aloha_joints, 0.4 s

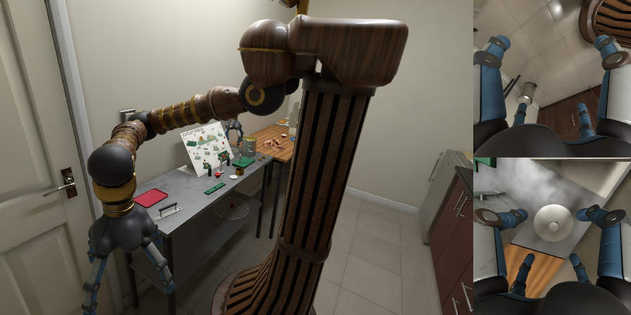R joints 81 82 -117 61 97 -63 17, 522 -835 91, -1 0 -100, 80 -60 -1, 130, tips 0 -75 179, 75 0 179, 0 75 179, -75 0 179. L joints -6 70 99 133 -70 -98 -37, 289 586 241, 0 0 -100, 0 -100 0, 195, tips 0 110 179, 110 0 179, 0 -110 179, -110 0 179. Torso joints 505. Base. Camera -57 900 731, 27 -88 -40, -94 -32 6
[-0.110, 1.222, 1.721, 2.321, -1.213, -1.703, -0.643, 1.00, 0.000, 0.110, 0.179, 0.110, 0.000, 0.179, 0.000, -0.110, 0.179, -0.110, 0.000, 0.179, 1.409, 1.435, -2.047, 1.059, 1.690, -1.095, 0.297, 0.67, 0.000, -0.075, 0.179, 0.075, 0.000, 0.179, 0.000, 0.075, 0.179, -0.075, 0.000, 0.179, 0.505, 0.000, 0.000, 0.000]

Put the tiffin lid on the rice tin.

[-0.111, 1.223, 1.719, 2.321, -1.215, -1.703, -0.643, 1.00, 0.000, 0.110, 0.179, 0.110, 0.000, 0.179, 0.000, -0.110, 0.179, -0.110, 0.000, 0.179, 1.409, 1.426, -2.048, 1.056, 1.676, -1.084, 0.292, 0.67, 0.000, -0.075, 0.179, 0.075, 0.000, 0.179, 0.000, 0.075, 0.179, -0.075, 0.000, 0.179, 0.504, 0.000, 0.000, 0.000]
